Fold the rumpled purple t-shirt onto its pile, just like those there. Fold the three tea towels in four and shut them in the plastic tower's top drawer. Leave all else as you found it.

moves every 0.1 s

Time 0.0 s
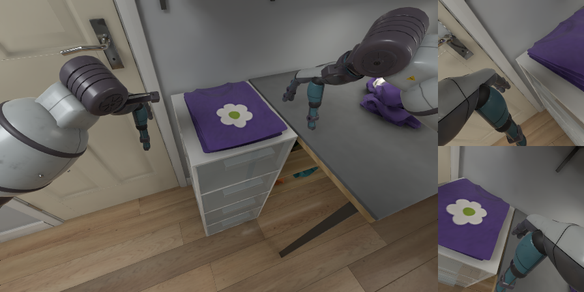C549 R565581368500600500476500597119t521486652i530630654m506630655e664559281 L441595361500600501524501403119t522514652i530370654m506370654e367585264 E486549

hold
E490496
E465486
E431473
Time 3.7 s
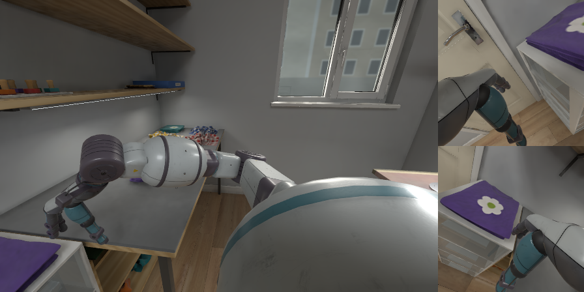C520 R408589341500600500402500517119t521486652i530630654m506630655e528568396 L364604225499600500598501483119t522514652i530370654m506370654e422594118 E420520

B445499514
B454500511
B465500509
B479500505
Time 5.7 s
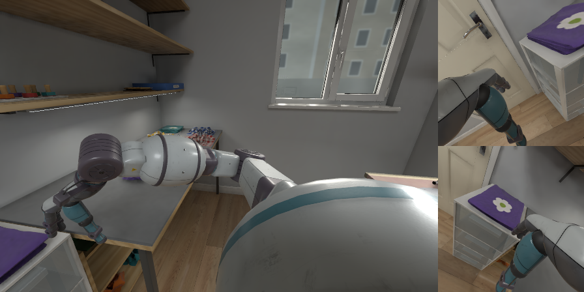C520 R406589341500600500402499517119t521486652i530630654m506630655e527566396 L363603225499600500598501483119t522514652i530370654m506370654e423598121 E420520

R500475500e500478500 L500475501e504488508
R499472500500500501500e499478499 L500472500500500501500e503486508
R500475500e500479499 L500476500e503485506
R500479500e500481499 L500479500e503485505
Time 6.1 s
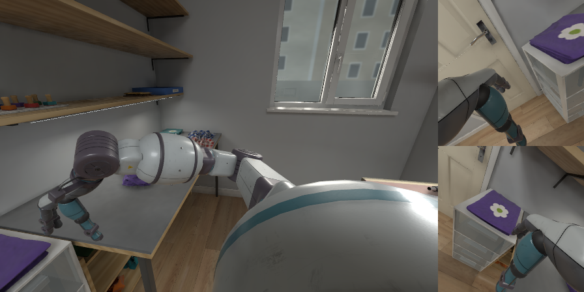C520 R404587342499600500402499518119t521486652i530630654m506630655e524566396 L361601225498600501598502483119t522514652i530370654m506370654e422602124 E420520

R500480500e500481499 L500480500e503484505
R499478500e499480499 L500478500e502483505
R500479500e500480499 L500479500e502483504
R500481500e500481499 L500481500e503484503
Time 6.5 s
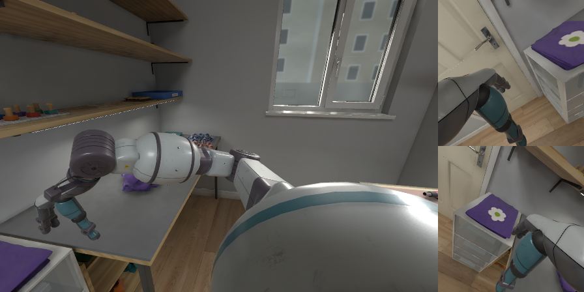C520 R402587342499600500402499518119t521486652i530630654m506630655e522567396 L359601226498600501598502483119t522514652i530370654m506370654e421604126 E420520

R500480500e500480499 L500479500e502483504
R500478500e500480499 L500478500e502483504
R500479500e500480499 L500479500e503483504
R500479500e500480499 L500479500e503482504
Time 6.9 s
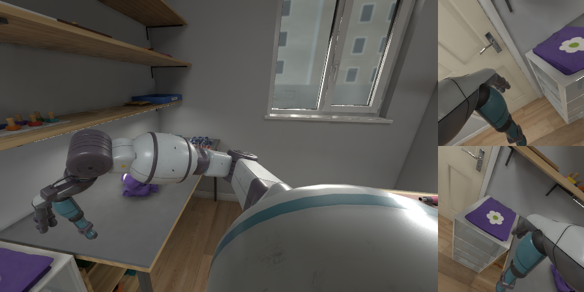C520 R400587343499600500402499517119t521486652i530630654m506630655e520567396 L357601226498600500598502483119t522514652i530370654m506370654e420605128 E420520

R500479500e501479499 L499478500e503481503
R500478500e501478499 L500478500e503480503
R500479500e501478499 L500479500e504480502
R500478500e502478499 L500479500e505480502
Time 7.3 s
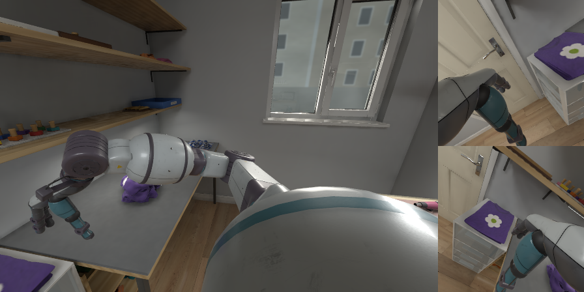C520 R397587343499600500402499517119t521486652i530630654m506630655e517568396 L354601226498600500598502483119t522514652i530370654m506370654e418607130 E420520

R500477500e502477499 L500478501e505480503
R500476500e502477499 L500476501500500501500e505479504
R500478500e502477498 L501478500e506479503
R500480500e503478498 L500479500e507479502
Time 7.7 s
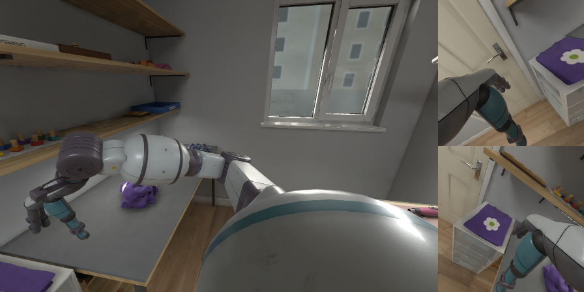C520 R393588344499600500402499517119t521486652i530630654m506630655e514569397 L350602227497600500598503483119t522514652i530370654m506370654e417609132 E420520

R500480500e503477498 L500480500e508479503
R500480500e503477497 L500481499e509480504
R500484500e504478497 L500484500500500499500e511482504
R500489500e505480497 L501490500e513483503
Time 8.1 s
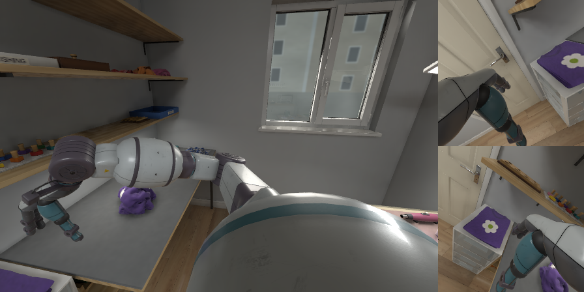C520 R387592345499600500402499517119t521486652i530630654m506630655e509571397 L344606228498600500598502483119t522514652i530370654m506370654e415611135 E420520

R500495500e504486497 Le512491503
R500501500500500499500 L501502500
L500504500500500499500e503506504
hold
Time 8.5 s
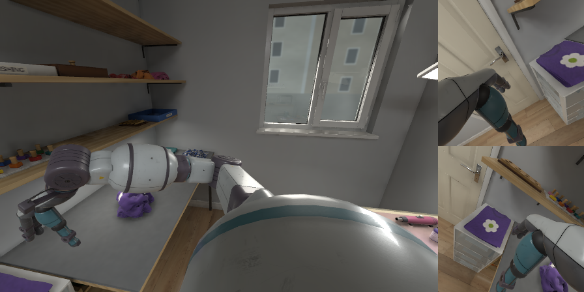C520 R384597345500600500402500517119t521486652i530630654m506630655e506573396 L341611229499600500598501483119t522514652i530370654m506370654e415615137 E420520

R500496500 L499496500
hold
hold
R500498500
